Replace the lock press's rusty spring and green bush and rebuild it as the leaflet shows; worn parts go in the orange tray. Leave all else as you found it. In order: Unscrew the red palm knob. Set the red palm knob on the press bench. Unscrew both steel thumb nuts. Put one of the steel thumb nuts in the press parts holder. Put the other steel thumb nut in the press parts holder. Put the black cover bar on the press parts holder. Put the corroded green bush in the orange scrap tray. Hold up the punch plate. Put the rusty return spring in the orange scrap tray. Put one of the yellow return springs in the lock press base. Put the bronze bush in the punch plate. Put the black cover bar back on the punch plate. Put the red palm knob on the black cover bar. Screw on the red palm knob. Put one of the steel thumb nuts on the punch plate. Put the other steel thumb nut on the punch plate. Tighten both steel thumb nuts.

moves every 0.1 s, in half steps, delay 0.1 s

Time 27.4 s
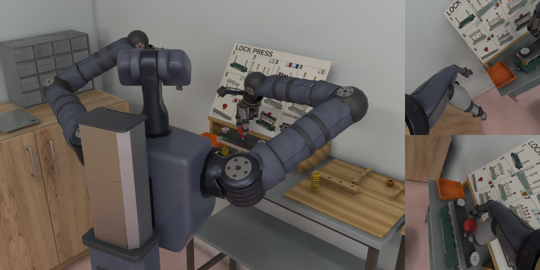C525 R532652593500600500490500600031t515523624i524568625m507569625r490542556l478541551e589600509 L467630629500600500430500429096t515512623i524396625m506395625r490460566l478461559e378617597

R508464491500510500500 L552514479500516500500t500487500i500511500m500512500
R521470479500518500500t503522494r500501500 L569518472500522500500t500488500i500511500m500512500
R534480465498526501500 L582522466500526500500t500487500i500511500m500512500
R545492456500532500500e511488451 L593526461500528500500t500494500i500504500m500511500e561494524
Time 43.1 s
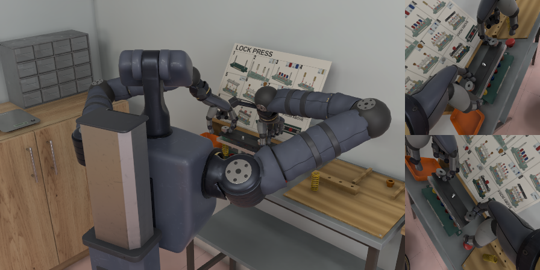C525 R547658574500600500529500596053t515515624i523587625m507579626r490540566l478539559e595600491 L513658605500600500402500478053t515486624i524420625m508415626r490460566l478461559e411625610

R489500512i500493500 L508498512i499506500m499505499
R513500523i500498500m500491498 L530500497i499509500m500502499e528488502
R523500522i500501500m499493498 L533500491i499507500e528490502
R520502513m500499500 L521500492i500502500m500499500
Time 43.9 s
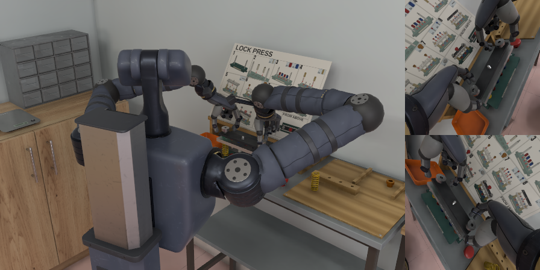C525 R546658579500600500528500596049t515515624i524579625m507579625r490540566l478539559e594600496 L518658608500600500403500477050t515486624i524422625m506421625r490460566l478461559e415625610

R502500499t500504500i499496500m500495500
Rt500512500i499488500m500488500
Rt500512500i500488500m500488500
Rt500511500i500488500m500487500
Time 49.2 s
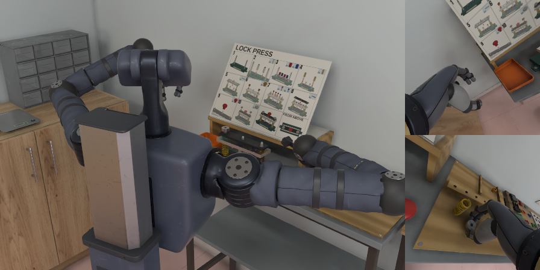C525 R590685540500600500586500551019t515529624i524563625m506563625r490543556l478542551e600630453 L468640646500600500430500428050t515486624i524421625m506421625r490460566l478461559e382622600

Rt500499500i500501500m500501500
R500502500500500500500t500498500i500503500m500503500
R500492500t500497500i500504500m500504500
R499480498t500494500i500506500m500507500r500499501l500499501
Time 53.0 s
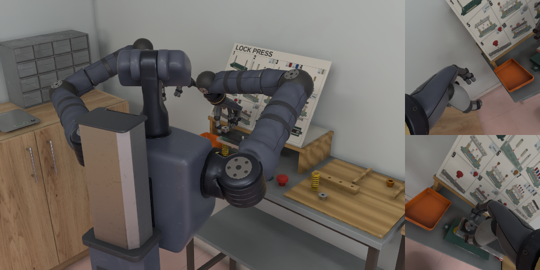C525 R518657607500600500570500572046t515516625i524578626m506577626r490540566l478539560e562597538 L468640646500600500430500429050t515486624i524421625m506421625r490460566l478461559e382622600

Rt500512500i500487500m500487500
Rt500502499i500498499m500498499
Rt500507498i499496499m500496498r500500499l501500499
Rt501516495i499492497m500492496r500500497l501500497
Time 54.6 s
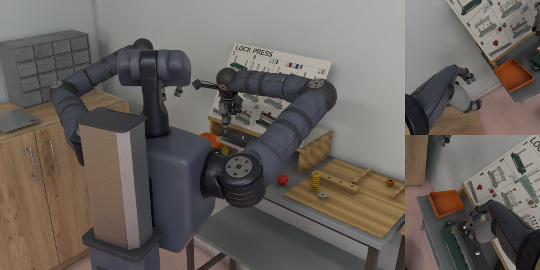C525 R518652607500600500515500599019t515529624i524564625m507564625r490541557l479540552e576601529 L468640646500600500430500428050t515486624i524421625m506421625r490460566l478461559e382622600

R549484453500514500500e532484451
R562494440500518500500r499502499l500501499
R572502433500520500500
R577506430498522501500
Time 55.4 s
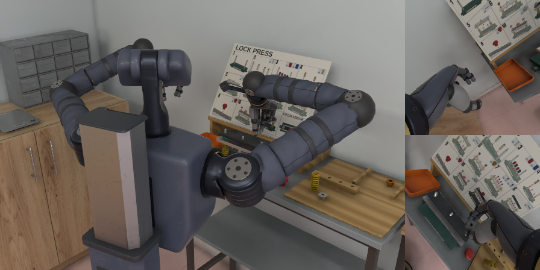C525 R545650582500600501541499591019t515529624i524564625m507564625r490543556l478542551e593602501 L468640646500600500430500429050t515486624i524421625m506421625r490460566l478461559e382622600

R577520428498522499500
R577526428498522499500
R576530430498522501500
R574532431500522500500
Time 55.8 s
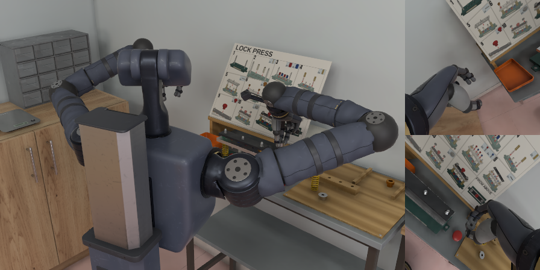C525 R562654566500600501556500583019t515529624i524564625m507564625r490543556l478542551e600609482 L468640646500600500430500429050t515486624i524421625m506421625r490460566l478461559e382622600

R574534431499522498500
R574534431498522499500
R574534431498522501500
R574534431500522500500
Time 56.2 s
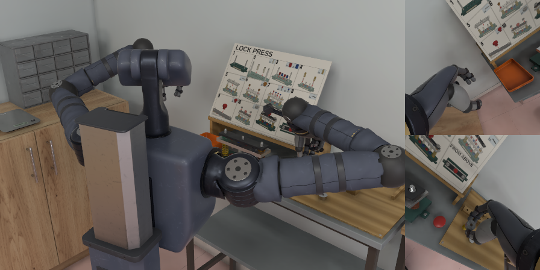C525 R578661551500600500569500572019t515529624i524564625m507564625r490543556l478542551e601621462 L468640646500600500430500429050t515486624i524421625m506421625r490460566l478461559e382622600

R570536434499522498500
R564542440499520498500
R551550452500518500500
R534558467498516501500
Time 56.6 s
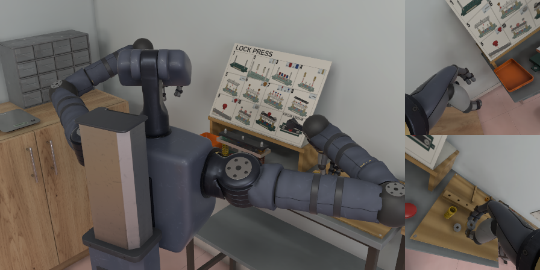C525 R593670536500600501580500560019t515529624i524564625m507564625r490543556l478542551e597633444 L468640646500600500430500429050t515486624i524421625m506421625r490460566l478461559e382622600

R520558482499514498500
R508552493499510498500
R502540499500506500500
R500528500
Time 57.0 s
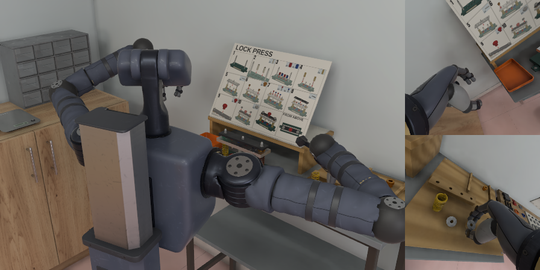C525 R598682531500600500585500552019t515529624i524564625m507564625r490543556l478542551e594636439 L468640646500600500430500428050t515486624i524421625m506421625r490460566l478461559e382622600

R500514500
hold
R500502500
hold
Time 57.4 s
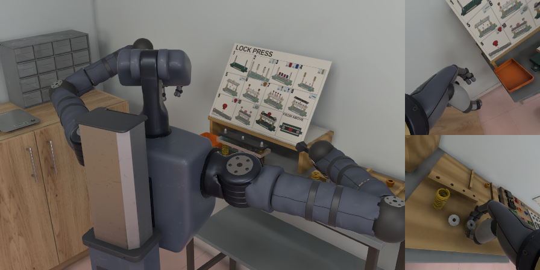C525 R598685531500600500586500551019t515529624i524564625m507564625r490543556l478542551e594636439 L468640646500600500430500429050t515486624i524421625m506421625r490460566l478461559e382622600

hold
Lt500501500i500498500m500501500
Lt500506501i499491502m500510497
Lt500516501i496484501m499529479
Lt500519500i495478499m500534460
Lt500519498i494485498m500522460
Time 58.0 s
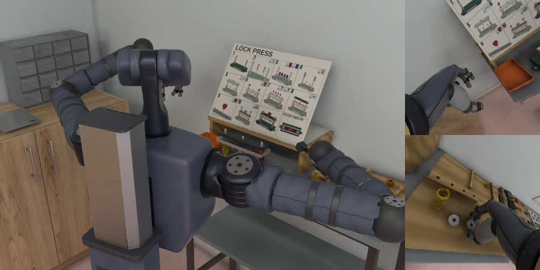C525 R598686531500600500586500551019t515529624i524564625m507564625r490543556l478542551e595636439 L468640646500600500430500429056t515496625i521409627m505441613r490460566l478461559e382622600

Rt504523492 Lt500513497i495489497m501509474
Lt500507498m501501488
Lm501501494
Lt500501500m500500496
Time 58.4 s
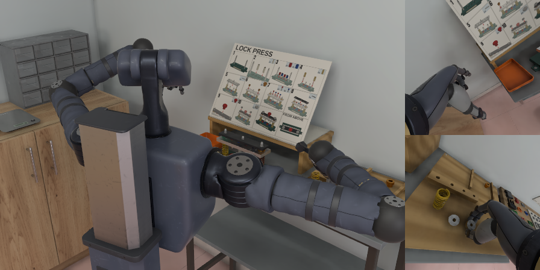C525 R598686531500600500586500551019t516529624i524564625m507564625r490543556l478542551e595636439 L468640646500600500430500428071t515512623i516394624m506456578r490460566l478461559e382622600

Rt502515496i499493498m499493497 Lt500487502i500512502
Rt500502500i500499500m500499500 Lt500483500i499518499
Rt500499500i500501500m500501500 Lt500484498i500516497
Rt500498500i500503500m501503500 Lt500489492i500513488
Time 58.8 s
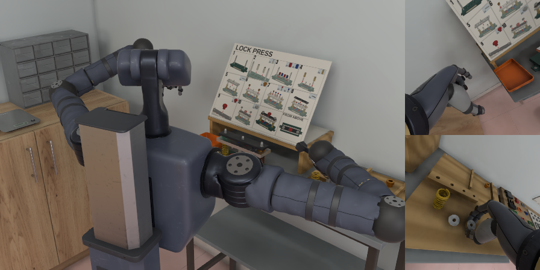C525 R599685531500600500586500551021t515528624i524564625m506565625r490543556l478542551e595636439 L468640646500600500430500428051t515498624i515409624m506457575r490460566l478461559e382622600

R499498498t500497500i500504500m500504500 Lt501489484i501512484
R499488498t500494500i500506500m500506500r500499501l500499501 Lt501491485i501510487
R497472503t500486500i500514500m500514500r500499502 Lt501490491i501505495
R492456509500498500500t500488500i500512500m500512500r500498506l501498505 Lt499497499i500501499m500500499r500500499
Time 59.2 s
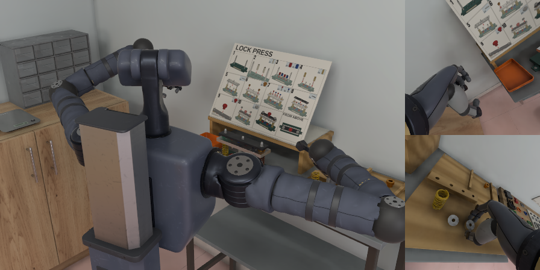C525 R598684531499600500586500551031t515524624i524570625m507570625r490543556l478541551e594636439 L468640646500600500430500428030t516485608i516424608m506457575r490460566l478461559e382622600

R482444518500496500500m500508500r500499504l501499504 Lt499500499i500502500
R466440533500494500500r500498507l501499506 Lt500498499i500502499
R447442549500492500500r500499505e526454569 Lt500493497i501508497m500500498r500500498l501500499e502500499
R434450561500492500500l500499504 Lt500500499i500501500m500500501r500500501l501500500
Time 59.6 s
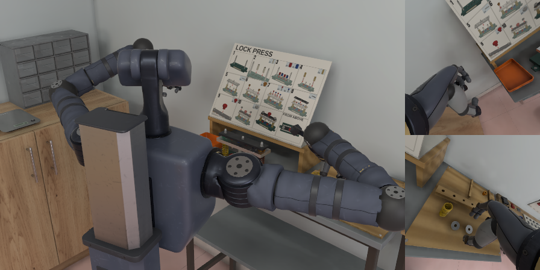C525 R593672537500600501584500554052t515513624i524580625m507580625r490540563l479540557e597633444 L468640646500600500430500428026t516482607i516426608m506457574r490460566l478461559e382622600

R428454567500492500500r500500502l500500502 Lt500499499i500502500m500500501r500500501
R424460570498492501500 Lt501501500i500497501l500500501
R424460570500492500500
R424460570500492500500e489430605
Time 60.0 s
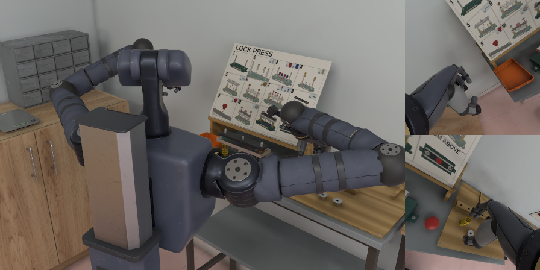C525 R577662551500600500581500559052t515513624i524580625m507580625r490540566l478539559e602619465 L468640646500600500430500428023t516480606i517428607m506457574r490460566l479461560e382622600

R423462570500492500500e478432604
R423462570501492502500e471442600
R423466572501492502500e466452597
R423474572502492499500e459460597
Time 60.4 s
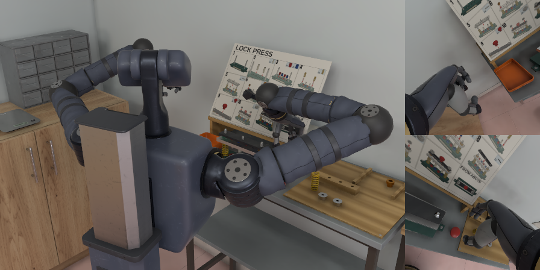C525 R561654567500600500577500564052t515513624i524580625m507580625r490540566l478539559e597605488 L468640646500600500430500428023t517479606i517427607m506457574r490460566l479461560e382622600

R421484573502492499500e453468595
R421490573501492502500e449474590
R424496570501492502500
R434504561500492500500
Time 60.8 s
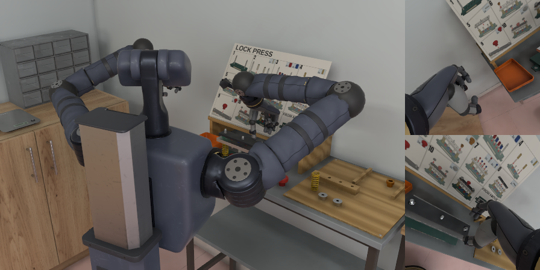C525 R544650583500600500573500568052t515513624i524580625m507580625r490540566l478539559e587597510 L468640646500600500430500428023t517479606i517427607m506457574r490460566l479461560e382622600

R446512549502494499500
R461522536502496501500
R475534522502496501500
R490540509
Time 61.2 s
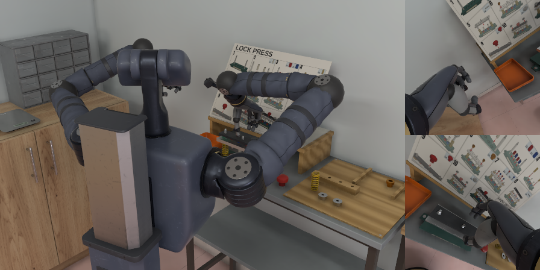C525 R533654593500600500570500571052t515513624i524580625m507580625r490540566l478539559e578597523 L468640646500600500430500428023t517479606i517427607m506457574r490460566l479461560e382622600

R499538502
R500530500500500500500
R499520498
hold
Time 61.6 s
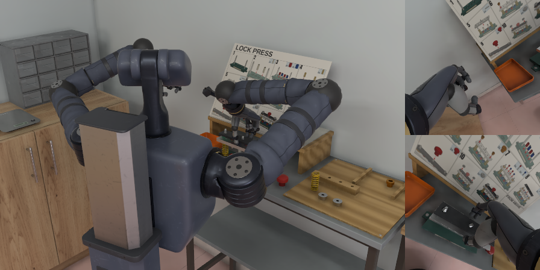C525 R532662594500600500570500571052t515513624i524580625m507580625r490540566l478539559e578600526 L468640646500600500430500429023t517479606i517427607m506457574r490460566l479461560e382622600

hold
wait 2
Rt500503500i500497500m500498500
Rt500511500i500489500m500489500
Rt500512500i500488500m500488500
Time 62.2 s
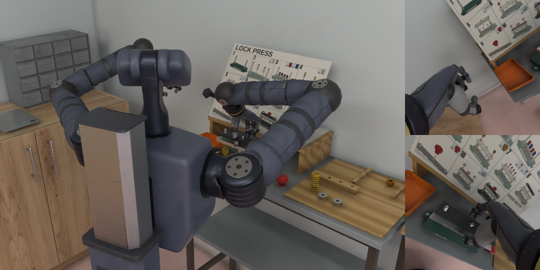C525 R532662593500600500570500571050t515514624i524579625m507579625r490540566l478539559e578601527 L468640646500600500430500428023t517479606i517427607m506457574r490460566l479461560e382622600

Rt500511500i500488500m500488500
Rt500510500i500496500m500496500
R500500500t500505499i499497499m499497499
Rt501516495i498492497m499492496r500500497l501500498
Rt503526491i498486496m499487494
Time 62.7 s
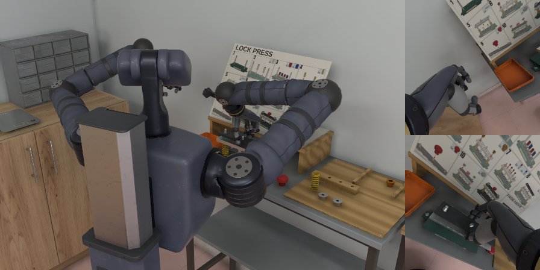C525 R532662593500600500570500571032t515523625i524570626m507570626r490540566l478539559e578601526 L468640646500600500430500428023t517479606i517427607m506457574r490460566l479461560e382622600

Rr500500497l501500497
R500490500t503527491i499485496m500486495r500500497
R499478498l501500498
R500466500r500500497l500500498
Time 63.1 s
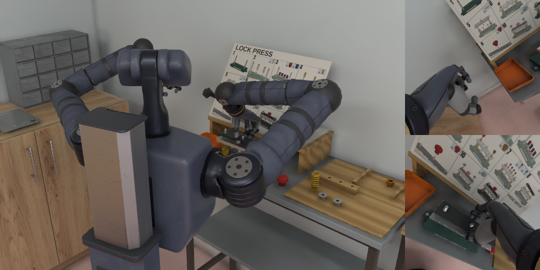C525 R532662594500600500570500571030t515524624i524569625m506569625r490540562l479540557e578601526 L468640646500600500430500428023t517479606i517427607m506457574r490460566l479461560e382622600

R502458499r500500497l500500498
R510456491 L507500494
R521460479r500501497l500501498 L515502487
R539472462 L527506478
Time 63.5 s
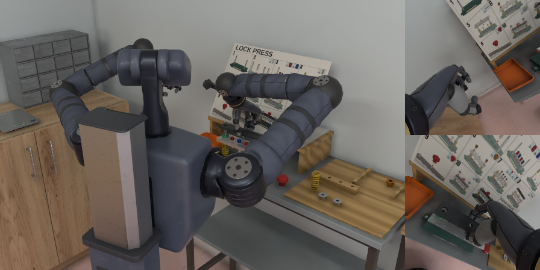C525 R533654593500600500570500571030t515524624i524569625m507569625r490540559l479540554e578597524 L468641646500600500430500428023t517479606i517427607m506457574r490460566l479461560e382622600

R554482449e541496434 L539508470
R567492437r500501499l500501498e551506418 L553510462
R574500426e556518407 L563510452
R580504423e556528398 L572514446
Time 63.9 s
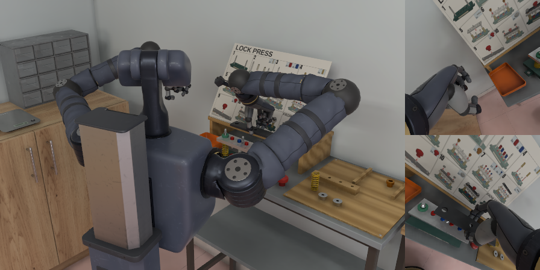C525 R544649583500600501570500571030t515524624i524569625m507569625r490541557l478541552e587597510 L476642640500600500430500429023t517479606i517427607m506457574r490460566l479461560e386621602

R580502423r500501499e548534392 L578516440
R581504427e541542390 L580516439
R584506430e532548389 L580516439
R587510435 L578514440
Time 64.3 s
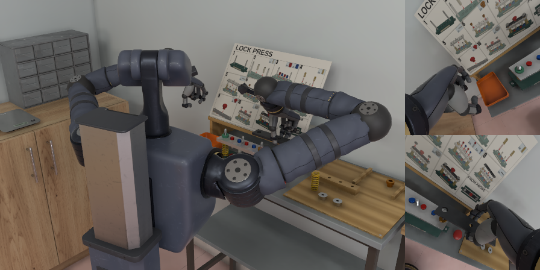C525 R561650566500600501570500571030t515524624i524569625m507569625r490542556l478541551e598605487 L493646627500600500430500428023t517479606i517427607m506457574r490460566l479461560e397619606

R592514442 L575514443
R594518450 L565514450
R594518458 L557514459
R588520474 L544514466502500499500e548488501
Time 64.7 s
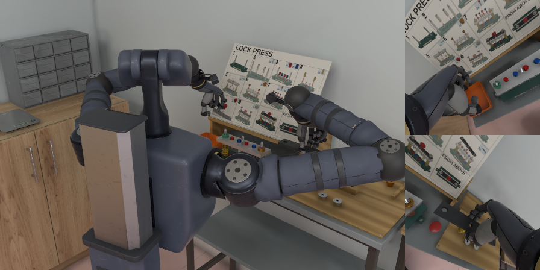C525 R581654553499600500570500572030t515524624i524569625m507569625r490542556l478541551e601618464 L509649615500600500430500428023t517479606i517427607m506457574r490460566l479461560e412617609

R578520496 L534514473e537492500
R565524523 L522514483500500500500
R553526545 L512514492
R536532546 L503510497
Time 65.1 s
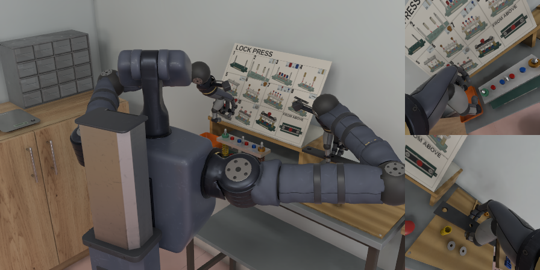C525 R598658551499600500570500571030t515524624i524569625m507569625r490542556l478541551e601625456 L517652609500600501430500428023t517479606i517427607m506457574r490460566l479461560e421616609

R523538535
R510540520
R502542506
R498544501e500506500
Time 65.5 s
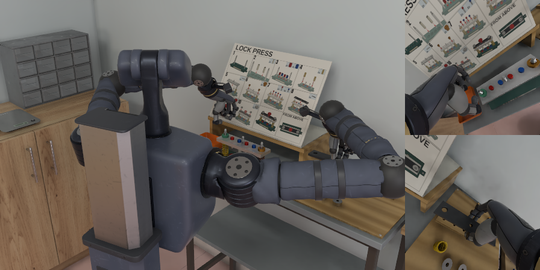C525 R604667559500600500570501572030t515524624i524569625m507569625r490542556l478541551e602624461 L517653608500600500430500428023t517479606i517427607m506457574r490460566l479461560e422617609

R498544501e500502500
R498540501
R499540498
R499534498 L500500500
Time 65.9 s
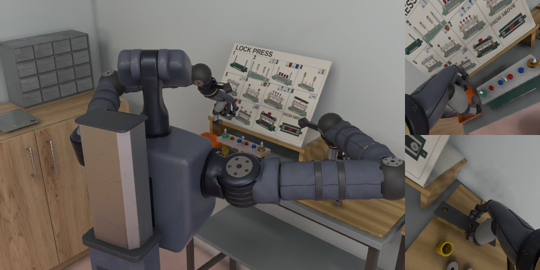C525 R604676559500600500570500572030t515524624i524569625m507569625r490542556l478541551e602626461 L517653608500600500430500428023t517479606i517427607m506457574r490460566l479461560e422617609

R500524500
R500512500
hold
hold
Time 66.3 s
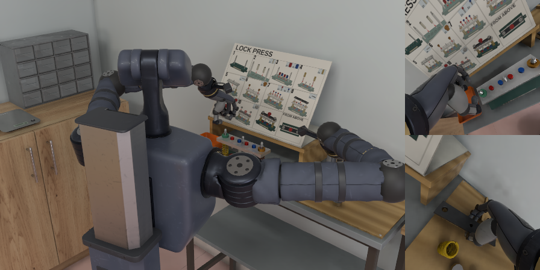C525 R604682559500600500570500571030t515524624i524569625m507569625r490542556l478541551e602627461 L517653608500600500430500428023t517479606i517427607m506457574r490460566l479461560e422617609

Rt502523493i498488497m499488496r499501500 L500510500
Rt501510498i499495499m499495499r500501500 L499522498
Rt500499500i500501500m500501500r500499500 L498536499
Rt500498500i500502500m500502500r500499500 L498546501
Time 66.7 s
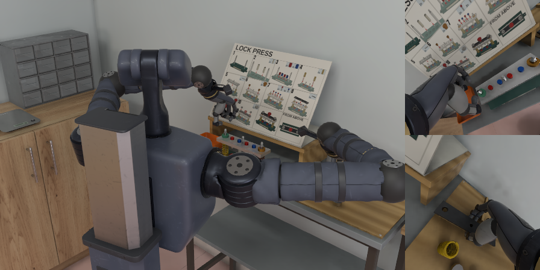C525 R604682559500600500570500571030t515524624i524569625m507570625r490543556l478541551e602627461 L517655608500600500430500428023t517479606i517427607m506457574r490460566l479461560e422618609

R498492499t500497500i500503500m501503500 L500548500
R498482499t500496500i500503500m500503500 L500542500
R498468499t500495500i500505500m500505500r500500503l500500502 L500530500
R497460497i500503500m499503500r500499504l500499503 L500520500
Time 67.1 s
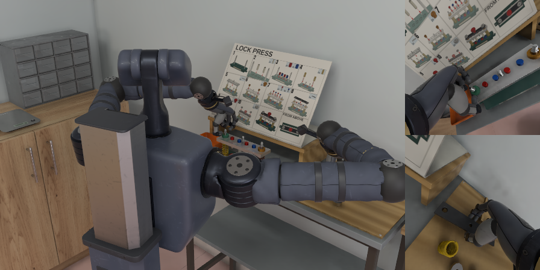C525 R604680559500600500570500571037t515521624i524573625m507573625r490542556l478541551e602627461 L517665608500600500430500428023t517479606i517427607m506457574r490460566l479461560e421623610

R497458497t500498500r500501505l501498506 L499510498
R499464496r500499505
R499472498i499500500r500499505l500500503
R498482501l500500502
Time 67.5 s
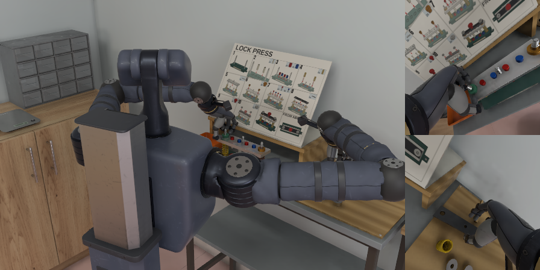C525 R604672558500600500570500571044t515517624i524576625m506576625r490542562l479539556e602626460 L517668608500600501430500428023t517479606i517427607m506457574r490460566l479461560e421625610

R498492501r500500502l500500502 Li499500501
Rr500500502
Rr500500501
Rl501500501
Lt500496500i500504500
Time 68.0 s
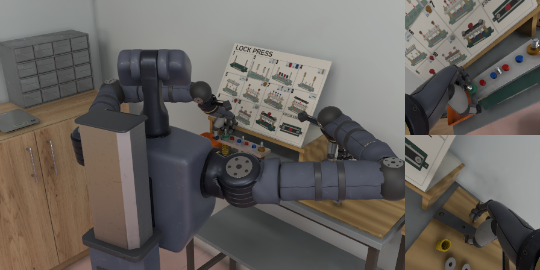C525 R603670558500600500570500571044t515517624i523576625m506576625r490540566l478539559e602625461 L517668608500600501430500428023t517479606i516427608m506457574r490460566l479461560e421625610

Lt501488500i502512500
hold
Li501505500
Lt500504500
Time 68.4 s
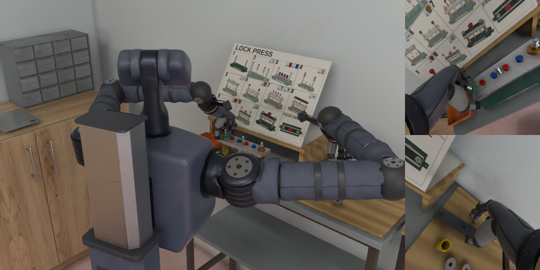C525 R603670558500600500570500571044t515517624i523576625m506576625r490540566l479539559e602625461 L517668608500600501430500428011t517471607i518435608m506457574r490460566l479461560e421625610

Lt499504499i500503499m500500499r500500499l500500499
Lt500501498i501505497m500500497r500500497l501500497
Lt500497498i501506497
Lt501496499i501507498m500500497r500500497
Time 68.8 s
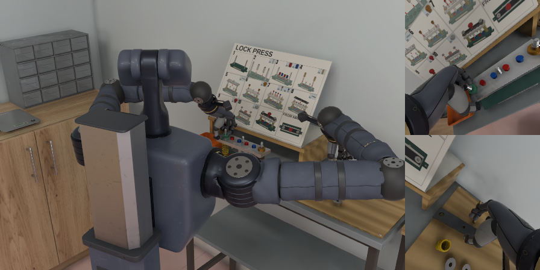C525 R603670558500600500570500571044t515517624i523576625m506576625r490540566l479539559e602625461 L517668608500600500430500428012t517474606i518437607m506457573r490460564l479461558e421625610

L499490498t500496499m500500497r500500497l501500497
L499478498t500496499m500500497
L499466498i501507497m500500497r500500497e497476497
L499460498t500499499i501506498m500500497r500500497l500500498
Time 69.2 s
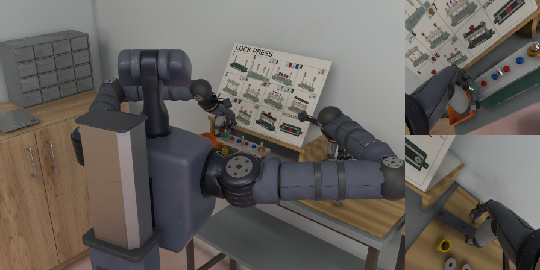C525 R603670558500600500570500571044t515517624i523576625m506576625r490540566l479539559e602625461 L517665608500600500430500428010t517472606i518437608m506456569r490460561l480461555e421624610

L500456500t499501499i500504498m500500497l500499498
R500498500 L498456501m500499498r500499499l500499499
L497456503r499498500l500499500
L496458507
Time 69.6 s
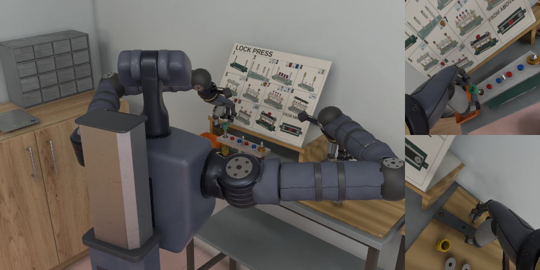C525 R603670558500600500570500571044t515517624i523576625m506576625r490540566l479539559e602625461 L517656608500600500430500428012t517473606i518437607m506456566r491460559l479460553e421619609

L489470518
L479488529
L470508540m500500501
L464524550
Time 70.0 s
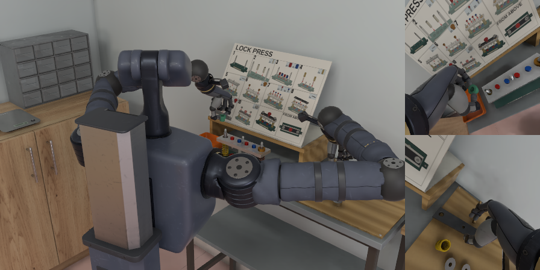C525 R603670558500600500570500571044t515517624i523576625m506576625r490540566l479539559e602625461 L514651613500600500430500428012t517473606i518437607m506456566r490459559l479460553e419617609

L459540560e448526500
L454548565e448530499
L452552566e449530496
L456550563
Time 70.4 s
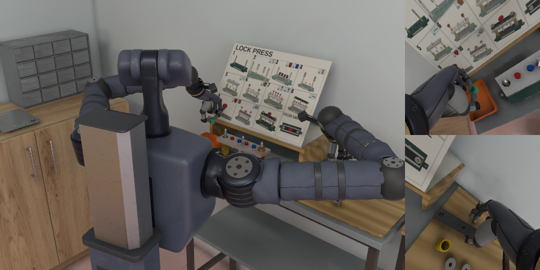C525 R603670558500600500570500571044t515517624i523576625m506576625r490540566l479539559e602625461 L505660626500600500430500428012t517473606i518437607m506456566r490459559l479460553e409622609

L462546555
L469544544t501498499
L478540531m500500499r500499499l500499500
L483536521t500499500
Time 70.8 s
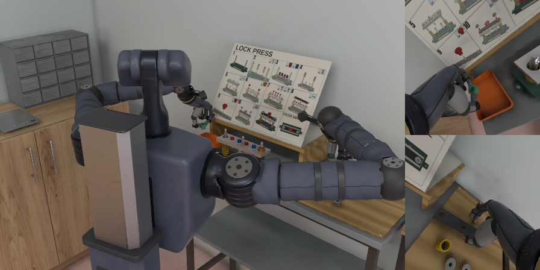C525 R603670558500600500570500571044t515517624i523576625m506576625r490540566l479539559e602625461 L497670637500600500430500428012t517473606i518437607m506456566r490459559l479460553e401628608

L491528511m501500500
L497518503r500500501l500501501
L500508500m500500501
hold
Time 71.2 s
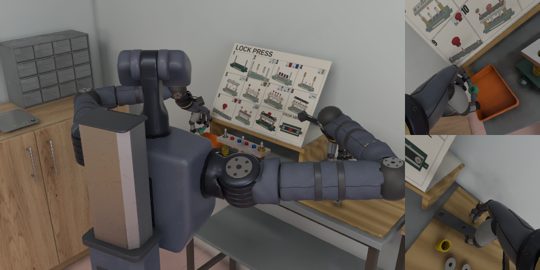C525 R603670558500600500570500571044t515517624i523576625m506576625r490540566l479539559e602625461 L496675639500600500430500428012t517473607i518437607m507456566r490458559l478459554e399632608

hold
L500508500
L500518500
L500530500
L500538500
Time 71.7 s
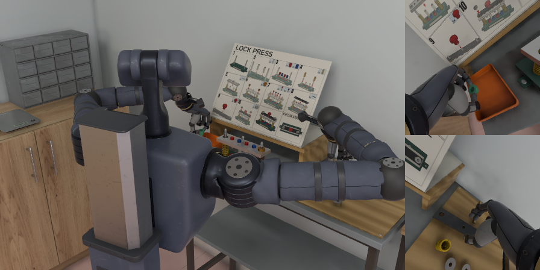C525 R603670558500600500570500571044t515517624i523576625m506576625r490540566l479539559e602625461 L496678639500600500430500428012t517473607i518437607m506456567r490458560l478460554e399633608

L499540498
L499536498
L500526500
L500516500
